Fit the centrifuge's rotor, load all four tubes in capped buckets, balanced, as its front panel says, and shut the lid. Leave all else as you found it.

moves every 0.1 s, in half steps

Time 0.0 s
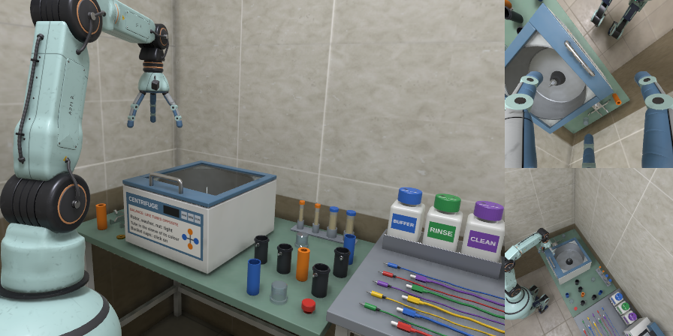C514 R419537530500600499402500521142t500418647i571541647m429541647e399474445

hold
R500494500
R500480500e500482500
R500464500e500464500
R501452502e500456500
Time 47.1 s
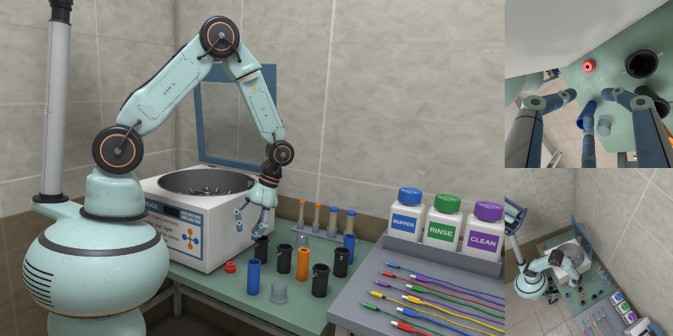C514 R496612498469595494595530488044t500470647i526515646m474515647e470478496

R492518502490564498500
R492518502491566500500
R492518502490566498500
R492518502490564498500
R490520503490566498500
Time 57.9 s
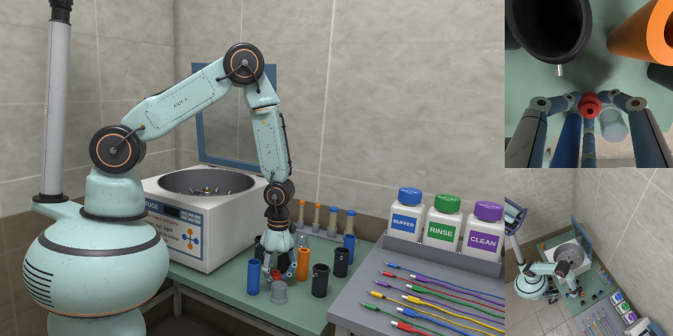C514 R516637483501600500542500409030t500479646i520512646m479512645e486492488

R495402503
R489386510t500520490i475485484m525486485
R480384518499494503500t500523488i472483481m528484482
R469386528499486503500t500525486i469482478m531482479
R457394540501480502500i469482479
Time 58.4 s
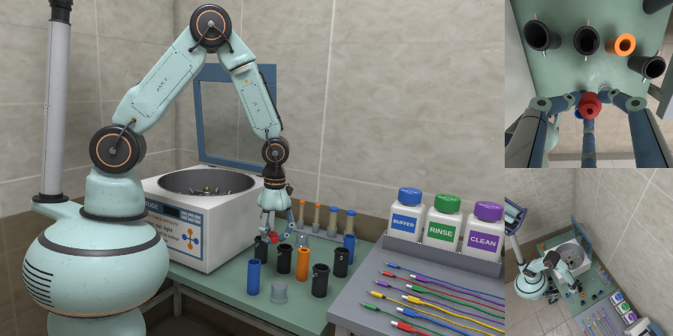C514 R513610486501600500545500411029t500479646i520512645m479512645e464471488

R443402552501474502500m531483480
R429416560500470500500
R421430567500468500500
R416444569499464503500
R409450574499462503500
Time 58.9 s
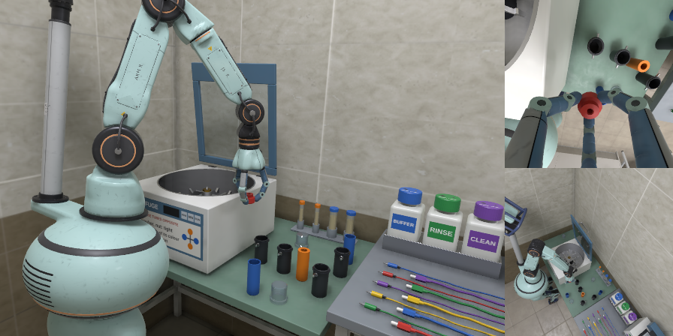C514 R492585503502600500570499428029t500479645i520512645m479512645e434457489

R407462575501460502500
R405468574502458504500
R400474574502456504500
R398478575501454502500
R398484575501454502500
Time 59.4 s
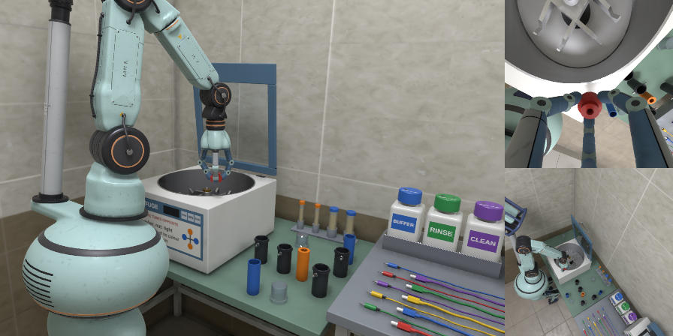C514 R469577520502600500590498457029t500479645i520512645m479512645e416454481

R397486576500452504500
R396490574499452507500
R395494572495452509500
R396498574487452515500
R394502575478450519500
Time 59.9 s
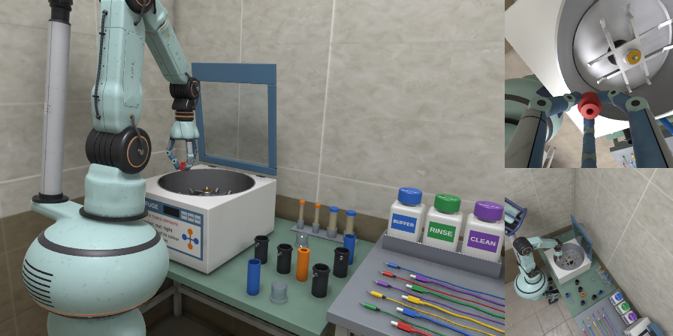C514 R438573541498600494600502504029t500479645i520512645m479512645e418454482

R392508576474452525500
R391514574474454530500
R392518571473456535500
R393524569470458539500
R392536567469460541500
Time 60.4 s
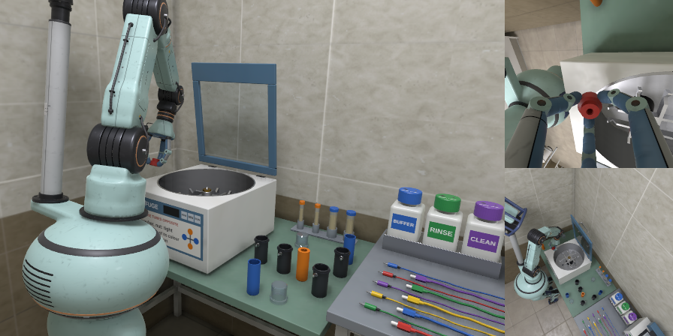C514 R408577559481591463585534540029t500479645i520512645m479512645e420463515

R395546563470464543500
R398560560471468545500
R405574552473472546500
R414592543474474548500
R426606535476480547500
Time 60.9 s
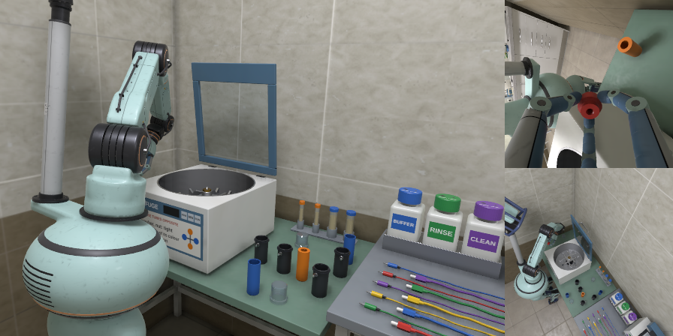C514 R382593572466565433550573546029t500479645i520512645m479512645e413493550

R444618527476484543500
R458624518479488539500
R469622510482492533500i468483479
R480612505485496525500
R488594503488498517500
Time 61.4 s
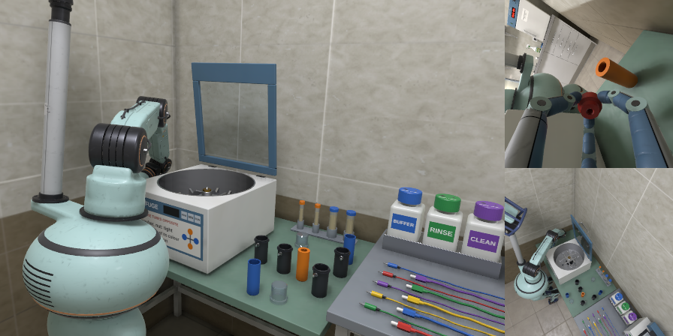C514 R371622576457538418520592533029t500480645i520512645m479512645e408537566

R494578501491500509500
R496562500
R497548499
R499538498
R500530500
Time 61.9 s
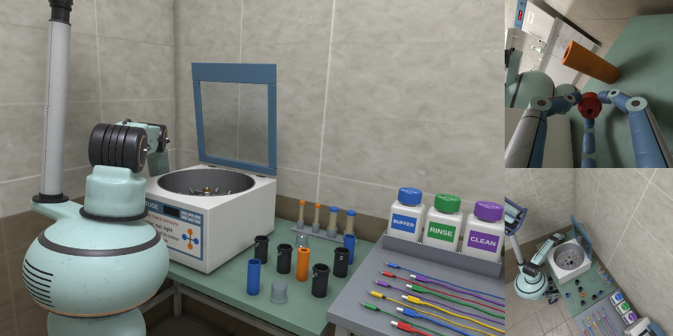C514 R370638576456533416516594529029t500480645i520512645m479512645e407556566

R500522500
R500518500
R498510501
hold
R500500500
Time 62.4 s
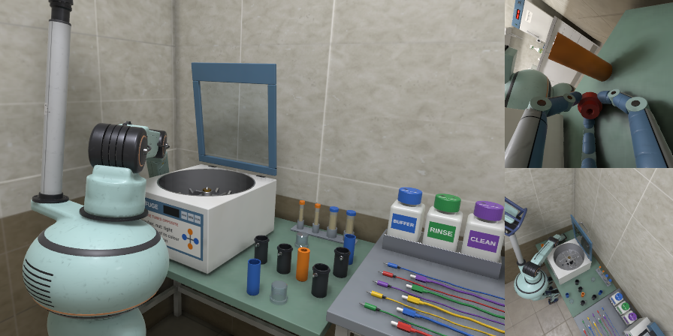C514 R370642576456533417516594529029t500480645i520512645m479512645e407561566

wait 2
Rt500513495i483490492m517490492
Rt500499500i499500500m501500500
Rt500498500i502501500m498501500
Rt500496500i503502500m497502500
Rt500489500i509505500m491505500
R500502500t500487500i511506500m489507500
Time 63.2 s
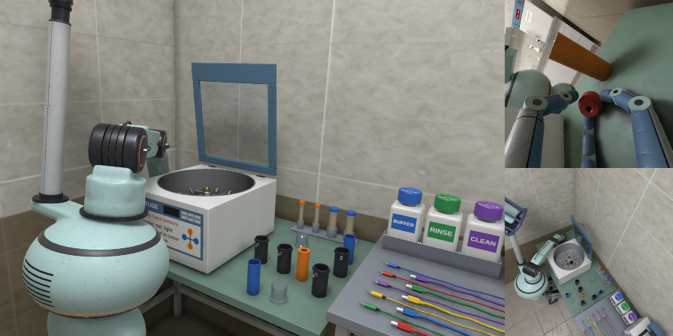C514 R370642576456533417516594529042t500471646i525514646m474514646e407561566

Rt500490500i512507500m488508500
R500502500498500501500i510507500m490508500
Rt500499501m492508501
Ri505506501m494508501
Ri504506501m495508501
Ri503507501m496509501
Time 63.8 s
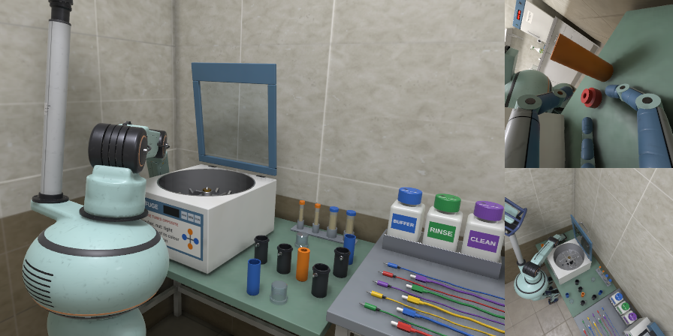C514 R370641576456533417516594529059t500464647i534517646m466517646e407561566

hold
Ri502507501
Ri501507501m497509501
R500504500i500507501m498510501
R499500498500500500500
R501496497502500499500i499506501m499509501
R499490498509500496500m500508501
R498480496523500489500i498502500
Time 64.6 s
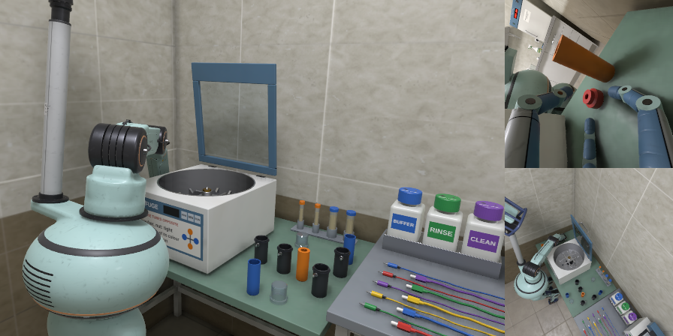C514 R370640576456536418518593532063t500464647i533523648m465524647e407555567

R497474495539500479500i498497499m501503500
R496472491551500471500i498495499m503494499
R495474489558500468500i499495499m503492499
R495476489565500465500i499497500m503492499
R494480487565498465500
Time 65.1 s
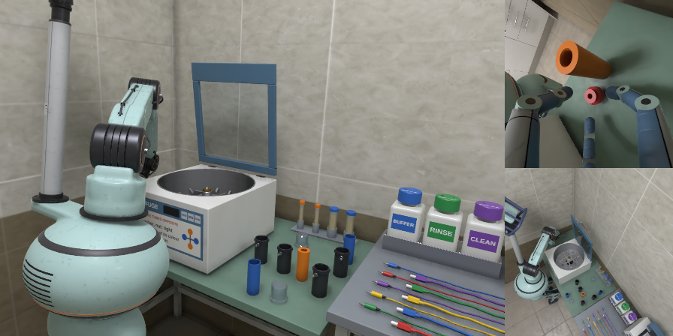C514 R369635575471580447538560570058t500464647i532519647m468520647e402513560

R496486487560498467500
R497490488554500470500
R496494491547500473500
R495496494541500478500
R494498496531500485500
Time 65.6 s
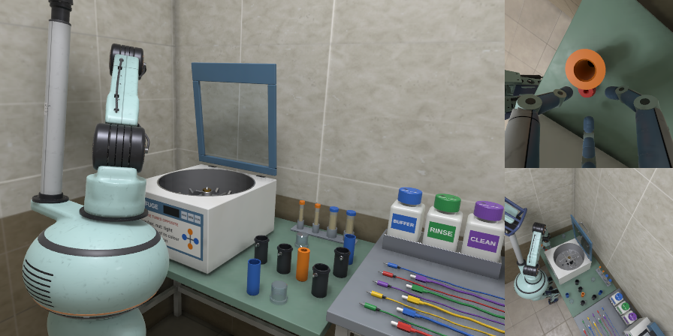C514 R369633573495600491547510588056t500464647i531518647m469518647e393492546

R495498498518500491500
hold
hold
hold
hold
hold
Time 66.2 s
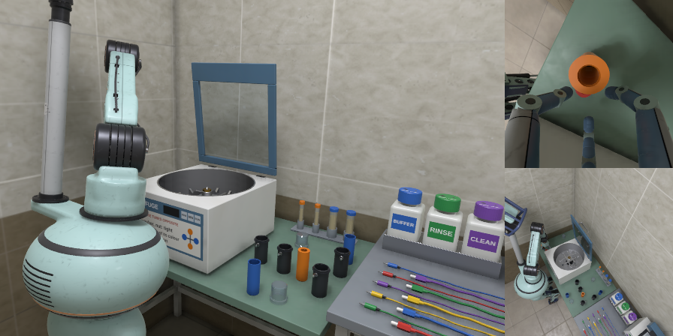C514 R368632573499600500547501588056t500464647i531518647m469518647e391490545

R512492503501482497500
R524486508501460497500
R528484511502446499500
R525486510500438500500
R520486508500430500500
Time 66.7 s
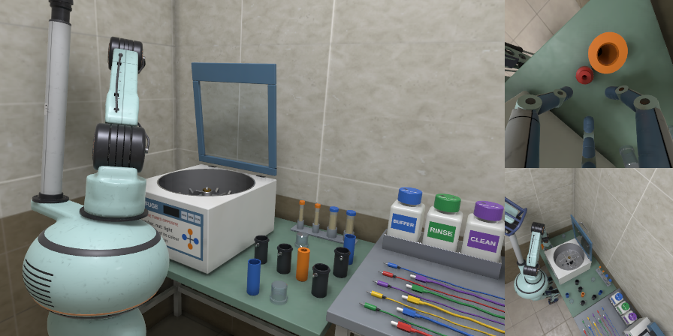C514 R374629575500600500511500599056t500464647i531518647m469518647e395487544

R517490507499424498500
R512494503499420498500
R508496503500416500500
R500498500502416499500
R495502498502414499500
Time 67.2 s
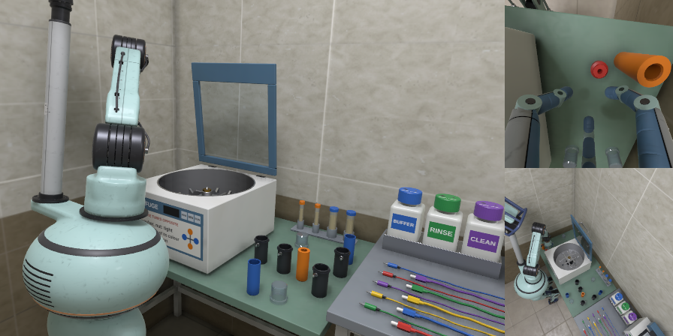C514 R377627576500600500439500579056t500464647i531518647m469518647e397486543

R489506496499416498500
R486510493499422498500
R480512492500426500500
R475514490500434500500
R473516491500444500500
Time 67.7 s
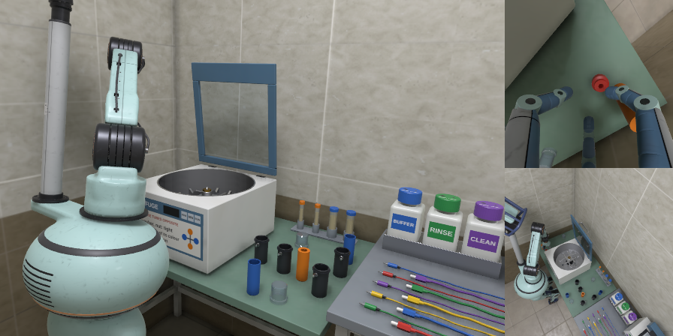C514 R373630575500600500403500525056t500464647i531518647m469518647e394488544

R475516490500454500500
R483510493500474500500
R494502496500490500500
hold
R500500500
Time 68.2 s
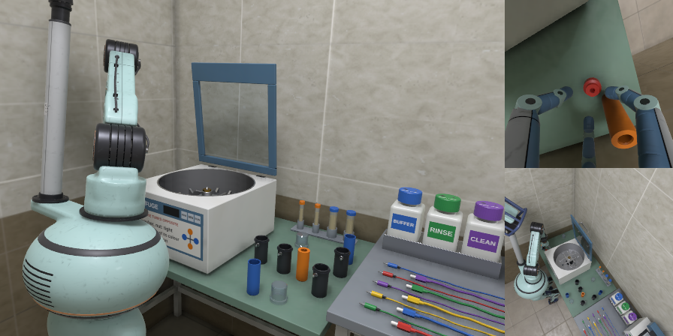C514 R368632573500600500400500496056t500464647i531518647m469518647e391490544

hold
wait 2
R496504497502510499500t500502499i498498499m502499499
R493510495504522498500t500506498i493496498m507496498
R489516490505534496500t500502500i498499500m502499500
R487520486505544496500t500505499i494497499m506497499
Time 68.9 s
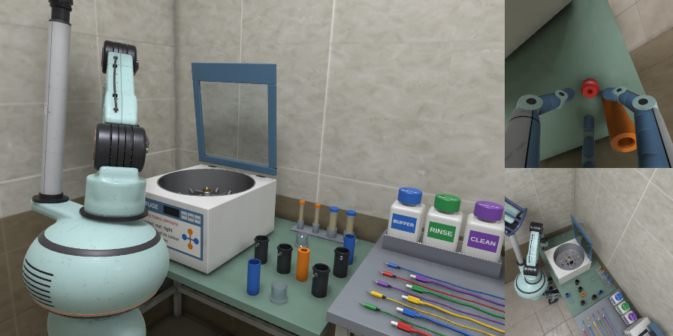C514 R367634572502600502401502512047t500468646i527516646m473516645e388491544

R486522485506550495500t500500501i499500500m501500500
R484526485506552495500t500505499i493496498m506496499
R489530490505534496500t500498501i503501501m498501501
R496530497
R500524500
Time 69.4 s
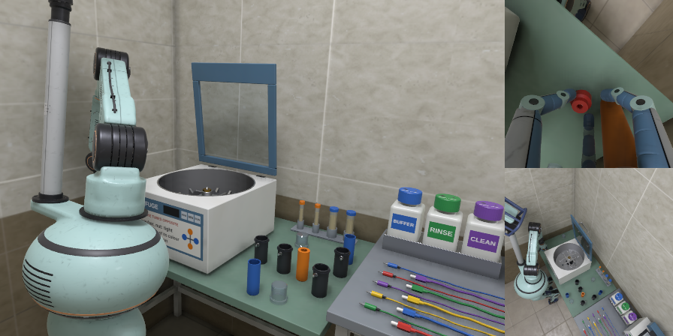C514 R364642569508600505410505544045t500469646i526515646m474515646e382497546

R500516500500502500500
R500508500
hold
hold
Rt500505501m503498501
Rt500504501
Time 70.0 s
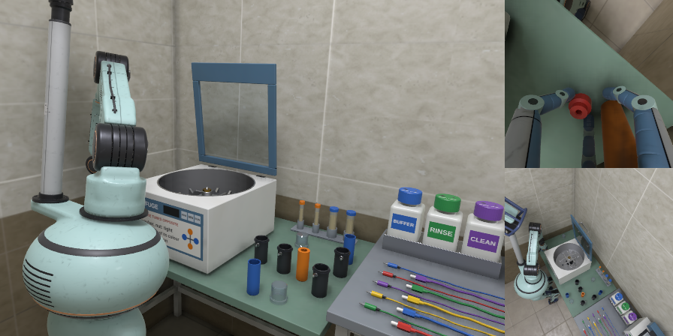C514 R364644569508600505411505544048t500468647i528516646m473516646e381498547

Rt500504501
Rt500505501m503498501
Rt500505501m503498501
Rt500505501
R500502500t500505500m503498501
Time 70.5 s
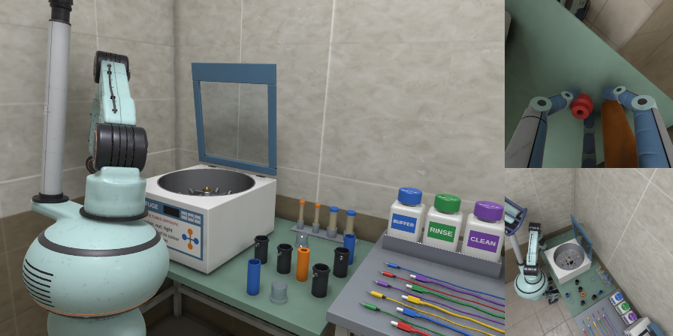C514 R364643569508600505411505544043t500473649i528516646m475515649e381498547

Rt500505500
Rt500505500
Rt500505500m502496500
Rt500506500m502495500
hold
R500502500
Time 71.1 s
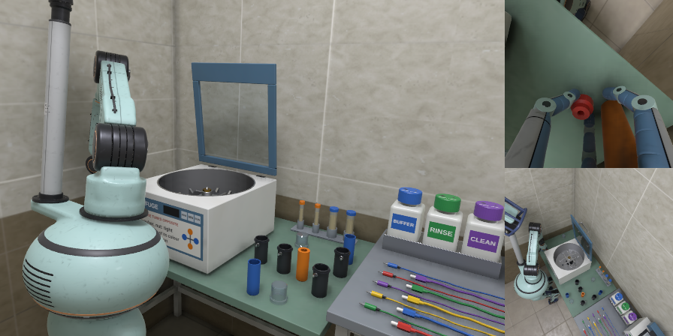C514 R364643569508600505411505545042t500476651i528516646m474516651e381498547

R501494502498498505500
R504488505494498510500m504495499
R507486505488496517500t500504499
R507486505485494520500
R511486508483492524500m505495498
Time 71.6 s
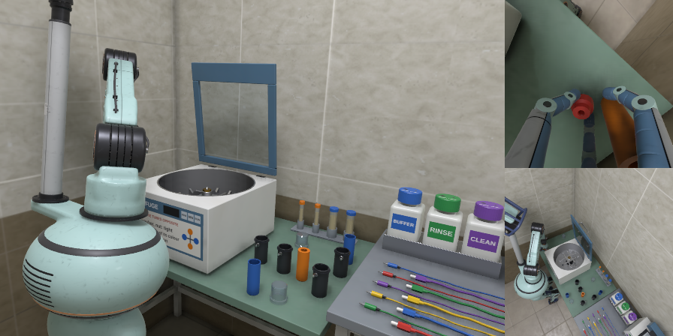C514 R365640570495600496409497541042t500476651i528516647m473516651e388496548

R511488508480490527500
R508492507479486530500
R508494507477484531500
R507496510475484532500
R508498512473484531500
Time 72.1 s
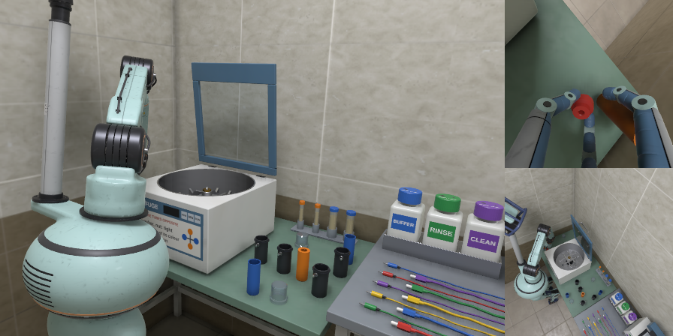C514 R367638571472593475407481533042t500476651i528516647m474516651e400500554

R509500509472482529500
R509500509472482529500
R509502509471484527500
R507502510470484525500
R507504510470482525500
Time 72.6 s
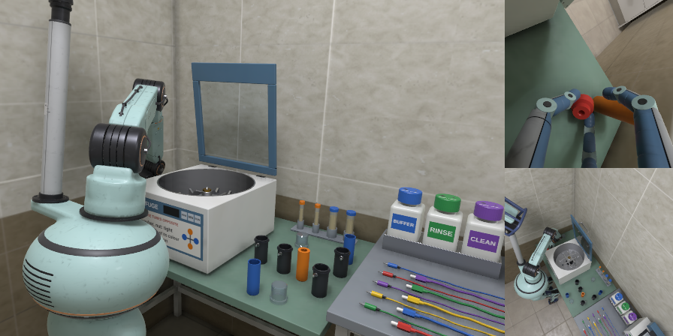C514 R369637573456569443410464525042t500476651i528516647m474516651e407518562

R507504510469484524500
R504506509466484523500
R502508508466484523500
R502510508466486523500
R501512506466490521500
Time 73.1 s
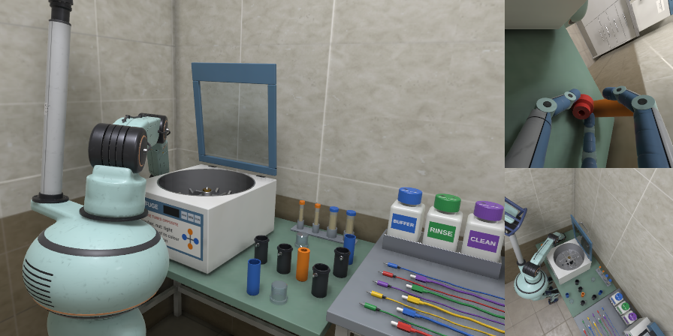C514 R370638575455541421415454525042t500476651i528516647m474516651e407547567

R502512504472494516500
R500510500
R500508500495498503500
hold
R501504502500500500500
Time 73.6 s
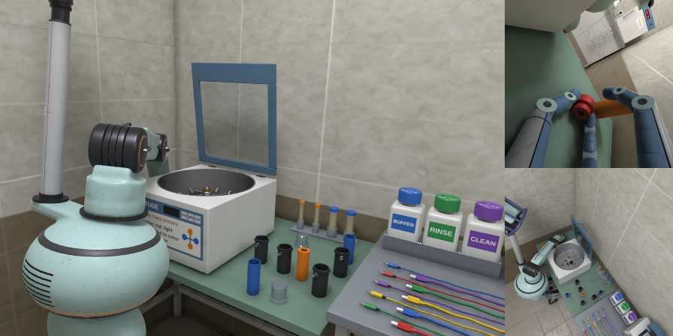C514 R370640576455527415417452528042t500476651i528516647m475517650e407564565

R502504504
R502504504
R502504504
hold
R499502503
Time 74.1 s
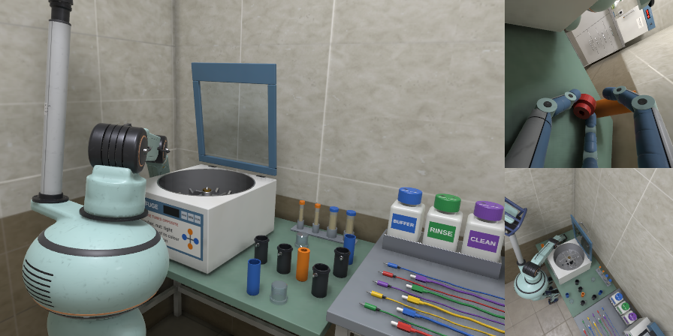C514 R371640576455527415417452528041t500477651i528516647m476518650e407565565

R499502503
R501502502
hold
hold
Rt500503499m502495499
Rt500501500m501498500
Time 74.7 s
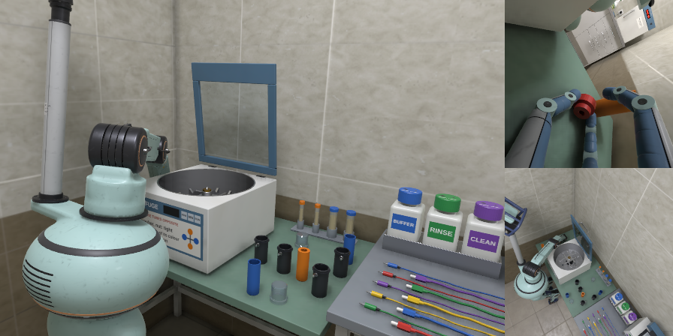C514 R371640576455527415417452528041t500477651i528516647m476518650e407566565

Rt500499500m499500500
Rt500497500i503502500m497501500
Rt500495499i505503500m495502499
R498500501503502496500t500482496i512507500m490503497
R496496497521504488500t500488496i509505500m494500497
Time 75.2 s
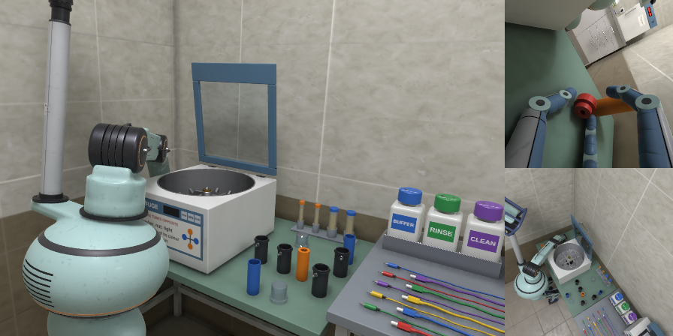C514 R371641577455530416416453528058t500466649i535520647m470521649e407565565

R494490492542504478500t500494497i503502500m497498498
R492488488551502471500t500502499i497499500m501497499
R492490488552500469500t500503499i493497500
R493492490552500469500i492496500m502498499
R493494490552502471500
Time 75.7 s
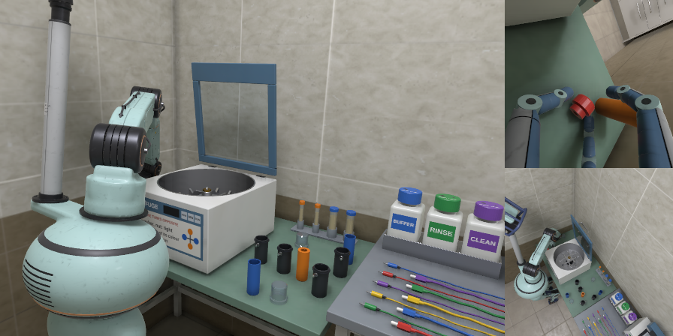C514 R369640574467575442406467510055t500465647i531518647m470518647e404524564

R492496488552502471500t500501500
R492500488552502469500i499499500
R490504489551502467500
R490504489549502468500
R492504493540502477500
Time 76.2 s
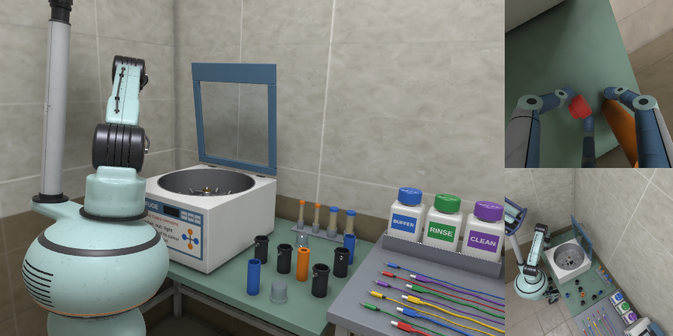C514 R367641572492598484400492502052t500466647i530517647m470517646e394501553

R494504496530502484500
R496504495524502484500
R495504494522502485500
R494502496516500492500
hold
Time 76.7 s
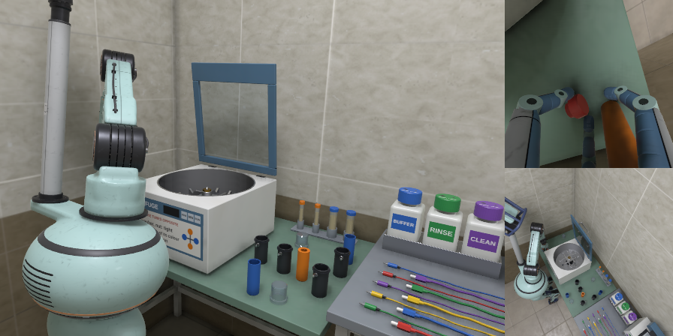C514 R366642572502600504400502502052t500466647i530517647m470517646e386497548

hold
hold
hold
hold
Rt500504502m503498501
Rt500504501
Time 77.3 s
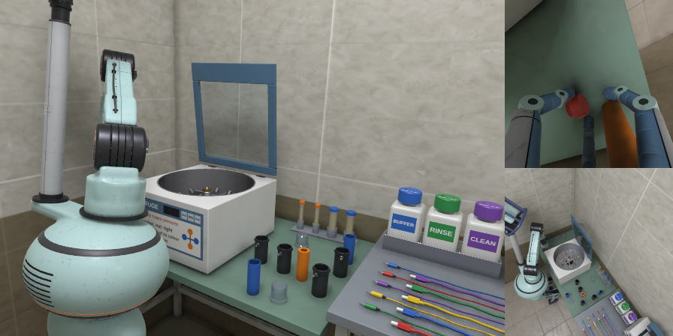C514 R366642572502600504400502502051t500467647i530517647m471517647e386497548

Rt500504501
Rt500505501m503498501
Rt500505501m503498501
Rt500505501
Rt500505501m503499501
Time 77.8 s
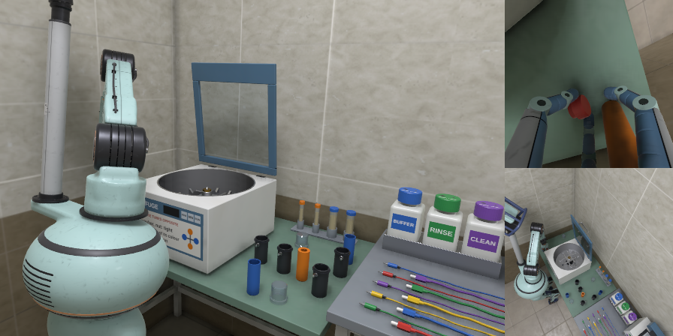C514 R367642572502600504400502502044t500473649i530517647m474515649e386497548

Rt500505500
Rt500505500m503498501
Rt500506500
Rm502496501
Rm503494500
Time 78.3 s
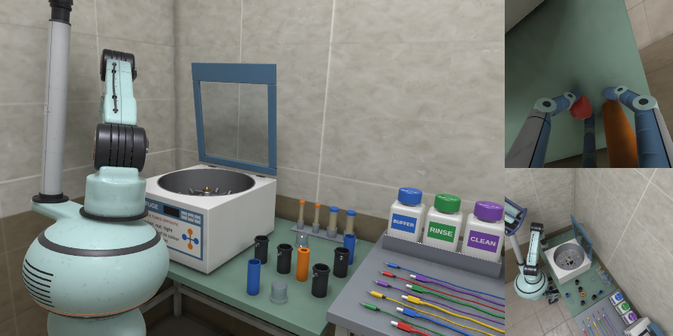C514 R367642572502600504400502502043t500477651i530517647m474517651e386497548

R500502500498500501500
R504494503491500504500m504494499
R506488504484500508500
R509486505473500513500m505495498
R508488507467498518500m506495498
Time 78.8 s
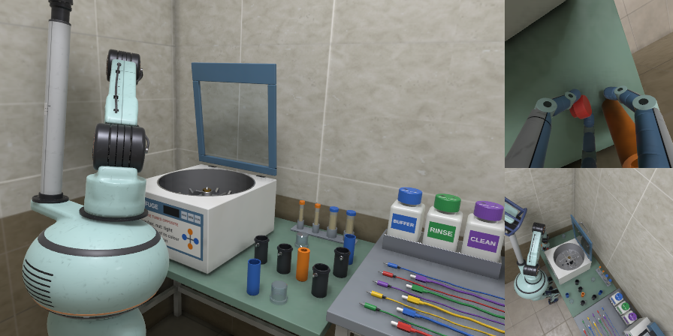C514 R368639572495599488400495502043t500477651i530517647m473516651e391497549

R506492508463498524500
R506494508461498525500
R506496508461498525500
R507498510461498525500
R507500510459498526500
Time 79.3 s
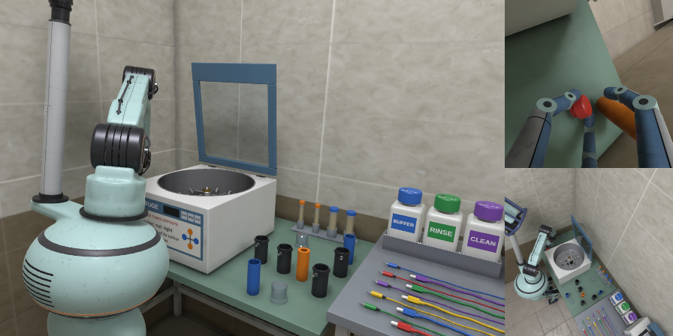C514 R369637574474585454404474506043t500476651i530517647m474516651e400508558

R509502509458498524500
R508504507460498523500
R508504507460498523500
R506506508458498522500
R506510508458498522500
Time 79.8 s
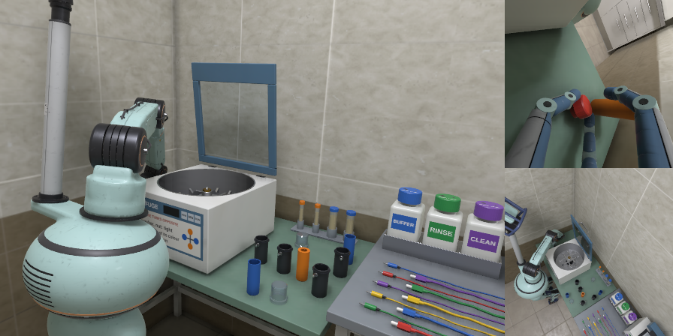C514 R370637576460553426411458518043t500476651i530517647m474516651e406534566

R505512506458498524500
R504514505462498523500
R503512501476500514500
R499510498
R500506500
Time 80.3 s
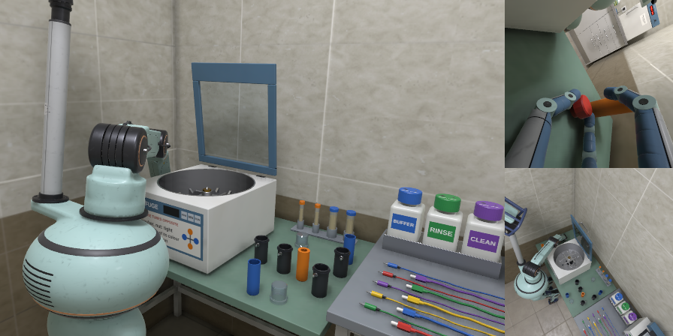C514 R371639576455530416417452527043t500477651i530517647m474517651e408560566

R501504502
R501504502
R501504502
R502504504
hold
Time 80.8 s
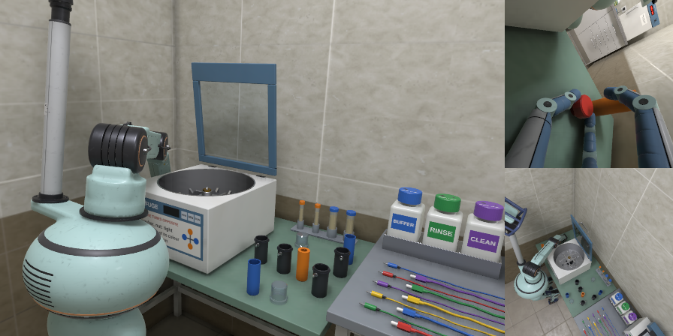C514 R372640577455530416417452528043t500477651i530517647m475517651e408562566

R501502502
hold
hold
R500502500
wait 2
R500502500500498500500t500503499m503495499
Rt500501500m501498500
